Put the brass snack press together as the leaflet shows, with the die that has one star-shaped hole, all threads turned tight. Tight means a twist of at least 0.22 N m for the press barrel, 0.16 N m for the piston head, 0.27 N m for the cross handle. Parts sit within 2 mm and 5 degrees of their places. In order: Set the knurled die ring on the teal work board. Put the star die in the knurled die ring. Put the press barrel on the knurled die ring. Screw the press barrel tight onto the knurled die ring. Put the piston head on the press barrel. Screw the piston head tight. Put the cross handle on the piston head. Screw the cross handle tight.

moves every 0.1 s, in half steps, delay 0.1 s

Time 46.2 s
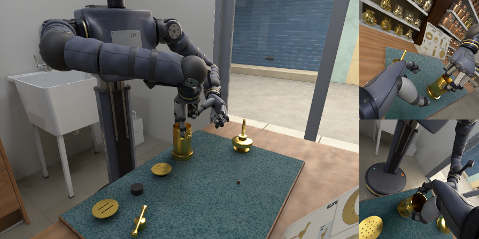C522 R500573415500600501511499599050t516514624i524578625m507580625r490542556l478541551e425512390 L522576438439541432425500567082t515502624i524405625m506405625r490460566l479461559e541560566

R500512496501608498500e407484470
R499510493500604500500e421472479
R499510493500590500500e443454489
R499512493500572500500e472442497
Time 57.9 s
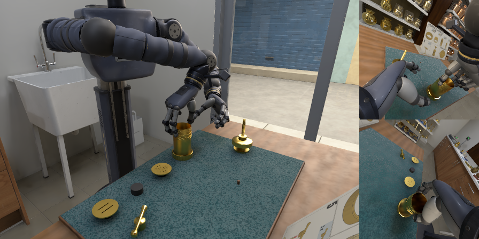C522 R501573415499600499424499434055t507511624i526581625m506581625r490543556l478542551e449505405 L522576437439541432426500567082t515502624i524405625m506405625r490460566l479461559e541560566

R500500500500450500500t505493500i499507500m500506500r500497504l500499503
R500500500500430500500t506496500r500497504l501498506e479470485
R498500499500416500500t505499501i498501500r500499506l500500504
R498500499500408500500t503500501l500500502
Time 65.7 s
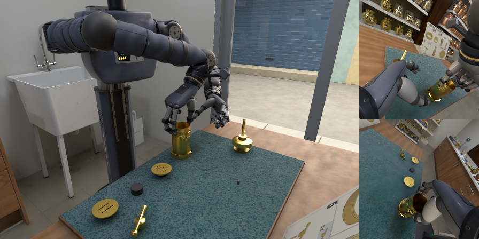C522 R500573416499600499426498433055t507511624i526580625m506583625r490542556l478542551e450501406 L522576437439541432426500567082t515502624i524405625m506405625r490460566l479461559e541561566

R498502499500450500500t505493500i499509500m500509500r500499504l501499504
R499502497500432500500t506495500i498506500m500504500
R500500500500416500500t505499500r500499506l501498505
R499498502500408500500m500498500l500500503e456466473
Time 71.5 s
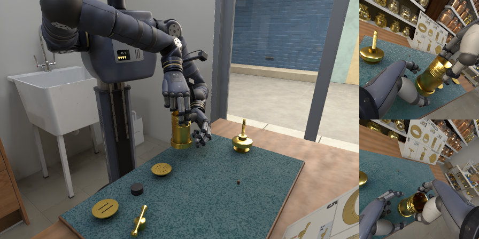C522 R500564415500600499517499401049t506515623i525578626m506580626r490543556l478542551e434488397 L504584419439541432426500567082t515502624i524405625m506405625r490460566l479461559e525580546

hold
hold
hold
hold
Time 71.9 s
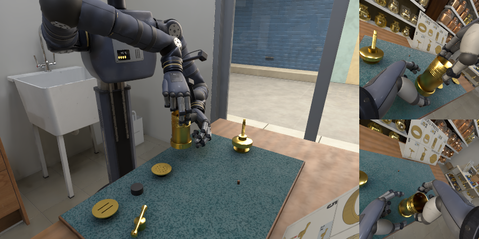C522 R500564414500600498517498401049t504515623i525577625m506580626r490543556l478542551e434488397 L504584419439541432426500567082t515502624i524405625m506405625r490460566l479461559e525580546

hold
L495502497
L488504492
L485506490
L485504490500502500500t500496500i500505500m500504500
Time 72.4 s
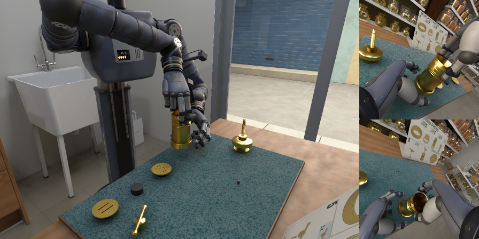C522 R500564415500600498517498401049t504515623i525577625m506580626r490543556l478542551e434488397 L502585417439541432426500567082t515502624i524405625m506405625r490460566l479461559e523581545

L488504492t500488500i500512500m500512500
L494502495t500488500i500512500m500512500
Lt500489500i500510500m500511500
Lt500495500i499502500m500501499
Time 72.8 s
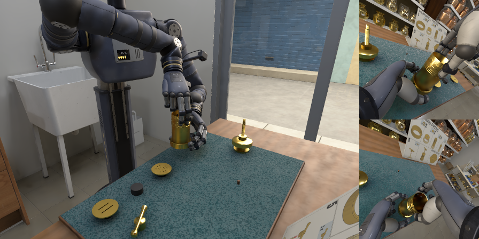C522 R500564415500600499517499401049t504515623i525577625m506580626r490543556l478542551e434488397 L500586416438541433426500567064t515493624i524414625m506415626r490460566l479461559e522582543

Lt500483499i499506500m500505499r500500497l500499498
Lt501471496i499512499m500511497l501500497
Li499514499m500513498r500500497l501499497
Lt502469495i499518498m500517497r500500497l501499498
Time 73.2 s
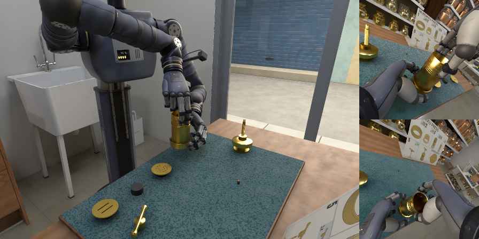C522 R500564414500600498517498401049t504515623i525577625m506580626r490543556l478542551e434488397 L500586416438541433426500567061t515490624i524414625m506415625r490460563l479461557e522582543

Li498519498r500500497l500500498
Lr500500497l500500498
Lt502472495m501509498r500500497l500500498
Lt501474496i498516499m502505499l500499498
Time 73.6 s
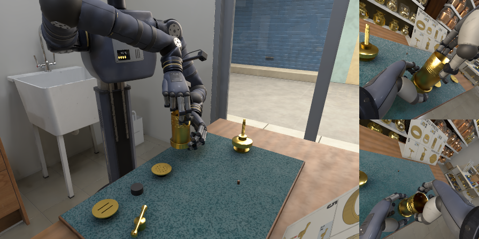C522 R500564414500600498517498401048t504515623i525577625m506580625r490543556l478542551e434488397 L501586416438541433426499567057t515489624i525414625m504422625r490460560l479460553e523582543

R499498502500502500500 Lt501478497i498514499m502503499r500499497l500499498
R499498502500514500500 Lt501480497
R501498503502528501500 Lt501481498i497516499l500499499
R502498501502538501500 Lt502482498m502504499r500499499l500499499
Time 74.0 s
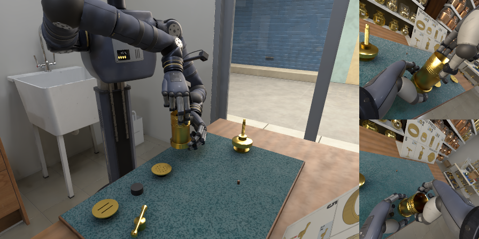C522 R500564415500600498507498400048t501515622i525577625m507580625r490543556l478542551e436489398 L500586416438541433426499568057t514489624i525413625m505420625r490459557l478459551e523582543

R500498500500540500500i498487498m500484496
R499498502500540500500t512528495m499483495 Lr500499499
R499498502502540501500t515528496
R499498502502538501500e522508514 Lt504480498r499499499
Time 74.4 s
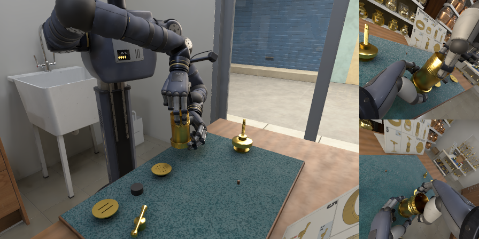C522 R500564415500600498478498402047t498515622i526575625m508580625r490543556l478542551e441492400 L500586416438541433427499568057t513489624i525414625m506420625r490458556l478458551e524581543

R500498500502534501500t515528496i497489498 Lt504478497i497517498m501507499
R498496499500522500500
Rt515529495m499485495 Lt504481498
R497498496 L499498502t503486498i497513499m501505499
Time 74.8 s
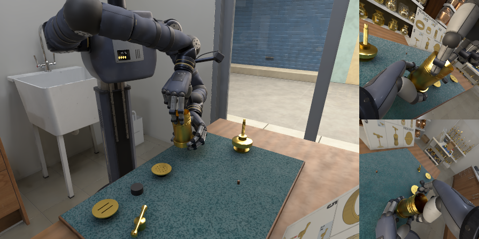C522 R500564415500600499463499407048t501514623i526575625m507579625r490543556l478542551e443493402 L500586416438541433427500568052t514486624i525416625m506422625r489457556l478458551e523581543

Lt503488499i498511500m501503500
L499500502500500500500t503490499i498510500m501502500
Rt514531495
hold
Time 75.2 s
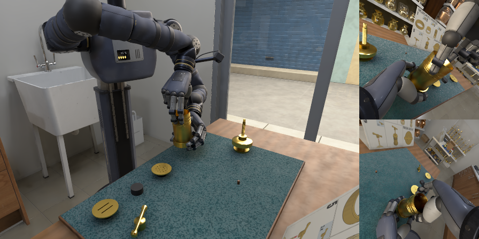C522 R500564415500600499463499407048t503514623i526575625m507579625r490543556l478542551e443493402 L500586415437541434427499568053t515486624i525415625m506421625r489457556l478458551e523581543

L501498503
Lt501491499i498509499
R499498497497494501500 Lt501496500i499504500m500501500
R499498497497484501500 L502498505498496499500t500501500i500499500m500499500
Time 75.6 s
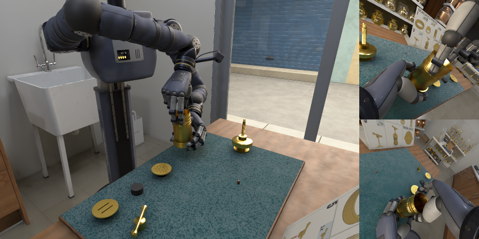C522 R500564415500600499465500406048t504514623i526576625m507579625r490543556l478542551e443493402 L500586415437541434427499568054t515486624i525415625m505421625r489457556l478458551e523581543

R499498497497476501500 L502496505t500502500i500498500m500498500
R497498496497472501500 Lt500503500i500498500m500497500
R497498496497470501500 Lt500504500i500498500m501497500
R499498497497472501500t508533493i497487498m499487496 Lt500511500i499492500m501488499r500501504l500501503
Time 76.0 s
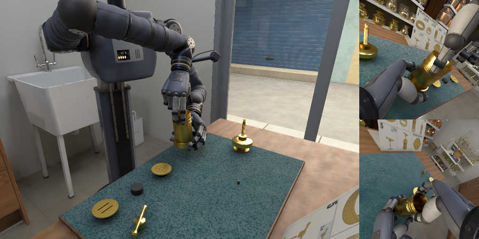C522 R500564415500600499484499401049t508513624i526577625m507578625r490543556l478542551e440491400 L500586416438541433426500567062t515490624i525410625m505416626r489457556l478458551e522582543

R499498497497476501500 Lt500513500i499488500m502484499
R500500500500482500500t505532492 Li498490499m502485499r500502507l501502506
R499506502500486500500t503532492i498485497 Li499499500m501493499l501501503
R499514502500488500500t502531493 Li500505500m500501500r500499503
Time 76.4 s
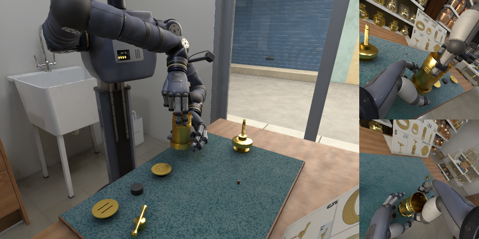C522 R500565415500600499498499400049t509514624i525578626m506579625r490543556l478542551e438491398 L500585416439541432426500567088t515502624i523399625m507399625r490459563l478460556e522582543

R499522502500490500500e497508496 Li500506500m500504500r500500502l500500502
R500526500500490500500e499508497 Lm500504501r500500502
R500520500500490500500e497508496 Li500501500
R499512502500492500500e500502500 Lr500500501l501500502
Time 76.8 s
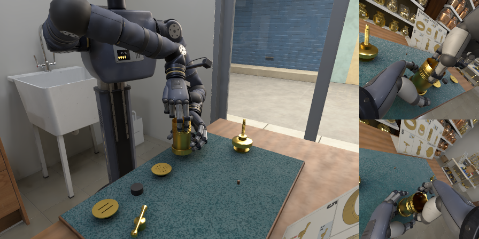C522 R500571414500600499506499400049t507515624i525578626m506579625r490543556l478542551e437493398 L500585416439541432426500567084t515503624i523405625m507404625r490459565l478461558e522582543

Rt504530493m500485496 Lr500501501
R499498502
hold
hold
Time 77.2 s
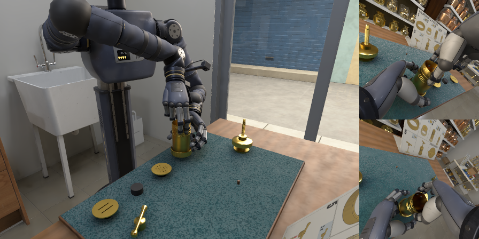C522 R500572415500600499508499400049t506515623i526578626m507579625r490543556l478542551e438493398 L500585416439541432426500567084t515503624i523404625m507404625r490460566l479461560e522582543

hold
hold
Rt504530493
hold
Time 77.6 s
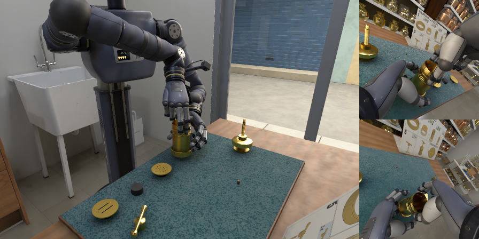C522 R500572415500600499508499400049t505515623i526577626m507580625r490543556l478542551e437493398 L500585416439541432426500567084t515503624i523404625m507404625r490460566l479461560e522582543

hold
hold
R500502500
R500508500
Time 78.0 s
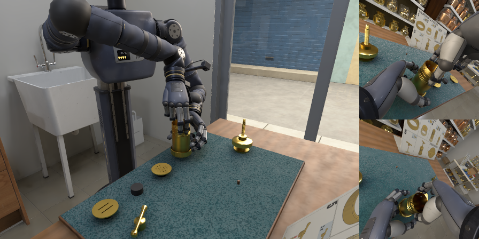C522 R500572414500600499508499400048t504515623i526577626m507580625r490543556l478542551e438494398 L500585416439541432426500567084t515503624i523404625m507404625r490460566l479461560e522582543

R499510502
R499510502 L499498497
R500506500
R500502500
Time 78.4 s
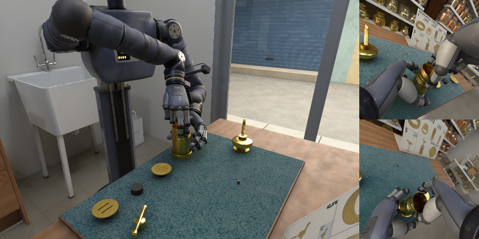C522 R500575415500600499508499400048t504515623i526577625m507580625r490543556l478542551e438495398 L500585415439541432426500567084t515503624i523404625m507404625r490460566l479461560e522582543

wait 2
R498502499t505522496i498490498m499488497
Rt502508500i499497500m500496500
Rt500499500i500501500m500501500
Rt500499500i500502500m500502500
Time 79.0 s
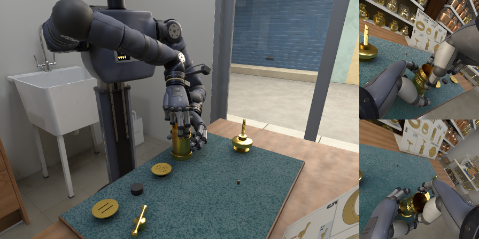C522 R500575415500600499508499400053t504512623i526579625m507581625r490543556l478542551e438496398 L500585415439541432426500567084t515503624i523404625m507404625r490460566l479461560e522582543

Rt500498500i500503500m500503500
Rt500497500i500504500m500504500
Rt506488500i499511500m500511500r500499502l501499504
Rt508487501i499514500m500514500r500498506l500499503
Rt508491501i499510500m499508500r500499505l501498506
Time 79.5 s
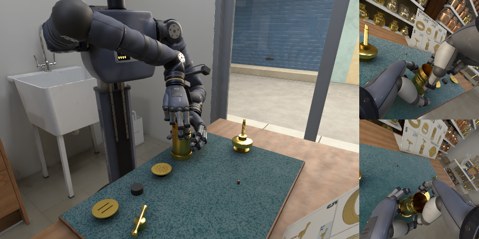C522 R500575414500600499508499400074t509502624i525590626m507592625r490541559l478541553e438496398 L500585415439541432426500567084t515503624i523404625m507404625r490460566l479461560e522582543

Rt505497501i499504500l500499503
Rt503500500r500500502l500500503 Lt500495500i500505500m500504500
R500498500t502500500r500500502l500500502 Lt500487500i500513500m500512500
R500494500r500500502 Lt500487500i500512500m500512500
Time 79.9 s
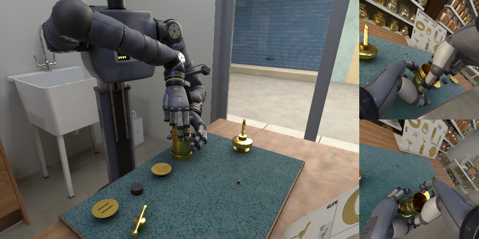C522 R500575414500600499508499400080t514499624i524594626m506595625r490541563l478540558e438496398 L500585415439541432426500567072t515497624i523411625m507409626r490460566l479461560e522582543

R500488500t501500500r500500502l501500501 Lt500488500i500512500m500512500
R499480502500496500500l501500501 Lt500489500i500511500m500512500
R504468502500482500500 Lt500498500i500502500m500501499
R512456504500466500500r500499501 Lt500487498i499505499m500504498r500499498l500500498
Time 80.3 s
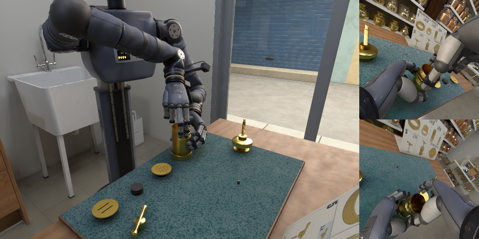C522 R501571415500600499513499401080t515499624i524594626m506595625r490541565l479539559e436493397 L500585415439541432426500567054t515488625i524420626m507420626r490460566l479461560e522582543

R535446507500444500500l500500501e473458495 Lt501475495i499510498m499509497r500500497
R560442511501424498500e471464494 Lt502471494i499514498m499513497l501500497
R583456514501416498500e484482496 Lt502470494i499518498m499516497r500500497
R596476515500414500500e502502501 Lr500500497l501499498
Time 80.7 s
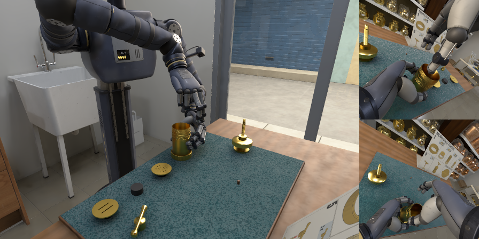C522 R512560417500600499560499420080t515499624i524594626m506595625r490540566l479539560e432486396 L500585415439541432426500567051t515485624i523419625m506419625r490460563l479461557e522582543

R601494518500414500500e516518504 Lr500500497l500500498
R601504518501416498500e524528506 Lt503470493r500500497l500500498
R591510515502422496500e531532509
R582516515501428498500e539534516 Lr500499497l500499498
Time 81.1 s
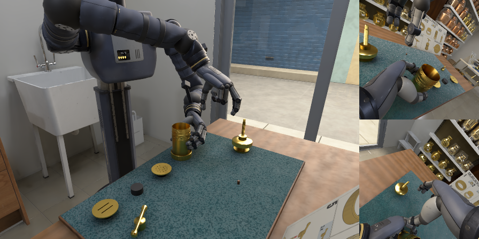C522 R533560420500600500596500470080t515499624i524594626m506595625r490540566l479539560e437491398 L500585415439541432426500567051t515486624i524420626m506420625r490460559l479460554e522582543

R577516513501434498500e544544520
R571516512502442496500
R554514510502454496500 Lt502470493r500499499l500499498
R535512507501468498500
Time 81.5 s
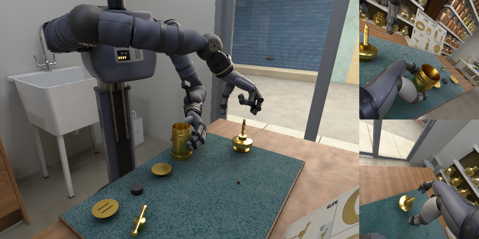C522 R548563422501600500599499513080t515499624i524594626m506595625r490540566l479539560e446502403 L500585415439541432426500567051t515486624i524420626m506420625r490459557l478459552e522582543

R521508504501482498500
R508504502501492498500 Lr500499499
hold
hold
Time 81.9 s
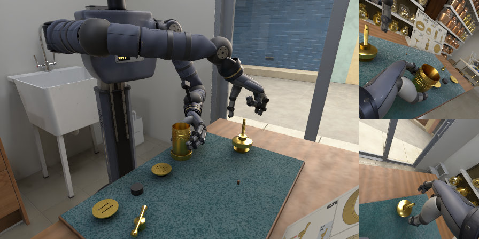C522 R551564423502600501598498522080t515499624i524594626m506595625r490540566l479539560e449506404 L500585415439541432426500567051t515486624i524420626m506420625r490458556l478458551e522582543

hold
hold
R500512500 Lt502471494m500514497r499499500e499486502
R500526500
R500540500
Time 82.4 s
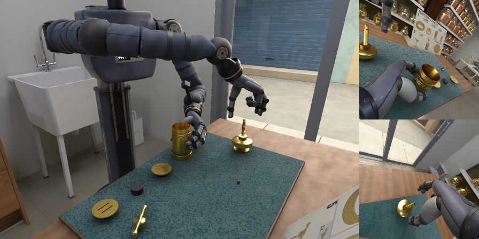C522 R551565423502600501598498522080t515499624i524594626m506595625r490540566l479539560e449507404 L500585415439541432426500567051t515486624i524420626m506420625r490457556l478458551e522580543

R500548500
R500548500
R500548500
R500548500
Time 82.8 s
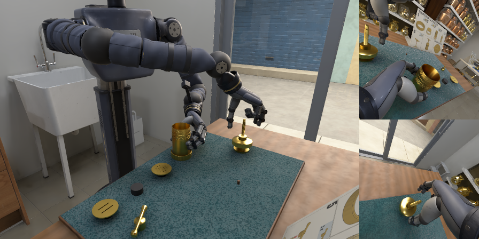C522 R551576423502600501598498522080t515499624i524594626m506595625r490540566l479539560e450513405 L500585415439541432426500567051t515486624i524420626m506420625r489457556l478458551e522580543

R500548500
R500544500e501536507
R500536500t500504500i500497500m500495500e501538507 Lt502472494i499515497m500513497
R499526502t500512500i500489500m500488500e497534505
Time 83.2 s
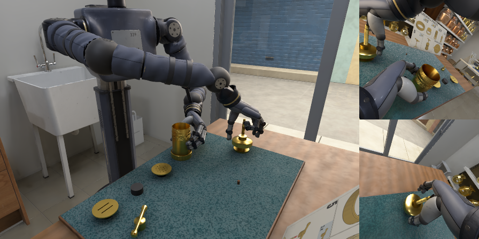C522 R551586423501600501598498522080t515499624i524594626m506594625r490540566l479539560e450521407 L500585415439541432426500567051t515486624i524420626m506420625r489457556l478458551e522581543

R499516502t500512500m500488500e498524504
Rt500504500i500491500m500495500e499512502
R498502499t500498500i500501500m500501500 Lt502471494i498516498
Rt501508500i499498500m500496500l500500499
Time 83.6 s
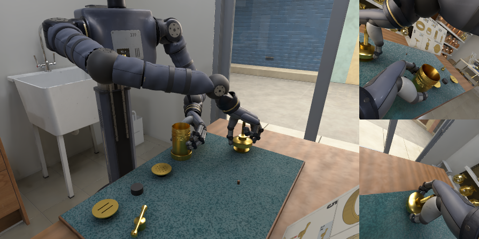C522 R551589423502600501598498522063t515507624i524584626m506585625r490540566l479539560e450524407 L500585415439541432426500567051t515486624i524420625m507420625r489457556l478458551e522581543

Rt501518499i499493500m500491499r500500497l500500497
R500500500t501525497i499488499m500488498l501500497
Rm500488498r500500497
Rt501524497i499487499m500487498r500500497l501501498
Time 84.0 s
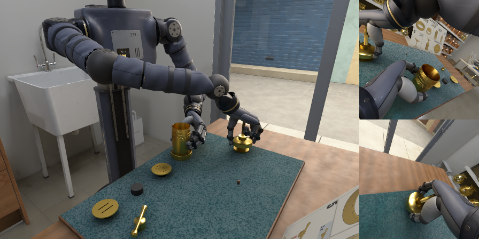C522 R551589423502600501598498522060t515509624i524584626m506584625r490540562l479539557e450524407 L500585415439541432426500567051t515486624i523420625m507420625r489457556l478458551e522581543

Rl501500498
R500498500r500500497l500500498
R500484500499496502500i498488499r500501497l500500498
R498468499500490500500
R491444500501478498500r500501498l500501498
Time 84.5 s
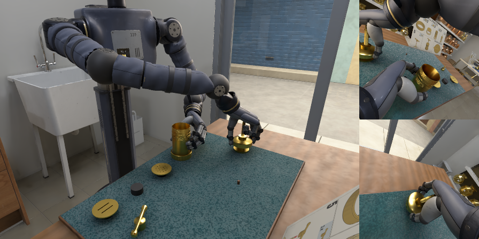C522 R551587423501600501597499524059t515509624i524583626m506584625r490541559l479540554e449523407 L500585415439541432426500567051t515486624i523420625m507420625r489457556l478458551e522581543

R483428498498466499500
R476424494498456499500
R469430495500450500500r500501498l500501498
R459436492502446501500
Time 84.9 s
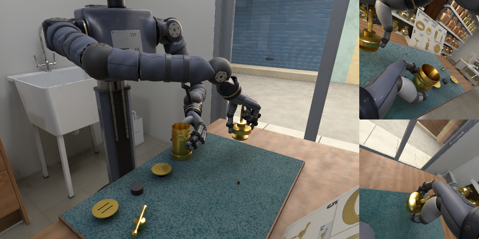C522 R547573422502600500587498549060t515509624i524583626m506584625r490541557l478541552e447520404 L500585415439541432426500567051t515486624i523420625m507420625r489457556l478458551e522581543

R453440491502440501500e496478494
R446446492500436500500
R441450492499432502500
R438456490501428503500
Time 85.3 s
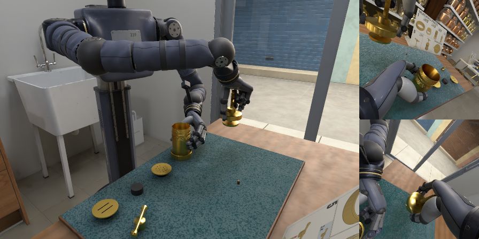C522 R536561420502600501556498583059t515509624i524583626m506584625r490542556l478542551e446516403 L500585415439541432426500567051t515486624i523420625m507420625r489457556l478458551e522581543

R436462489501426503500
R433468490499422502500e512478508
R429472490499420502500e509474505
R427482489501416503500e506482505
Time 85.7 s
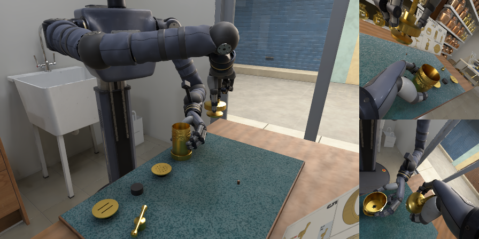C522 R522553418501600501503499600059t515509624i524583626m506584625r490542556l478542551e448511404 L500585415439541432426500567051t515486624i523420625m507420625r489457556l478458551e522581543

R425490488501414503500e503472499
R427502489499412502500e496458495 Le499500502
R431512489499412502500e494450495
R446524490499422502500e500460500
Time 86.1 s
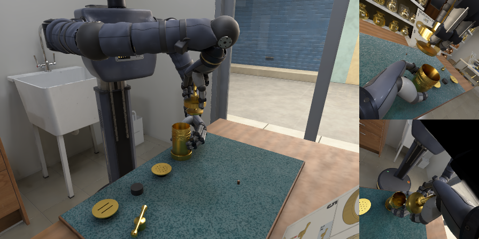C522 R506553416501600501442500581059t515509624i524583626m506584625r490542556l478542551e447504402 L500585415439541432426500567051t515486624i523420625m507420625r489457556l478458551e522581543

R465532493498438504500e505470507
R481528497500456504500e506484510
R491518500501472503500e512496508
R497508501500486500500
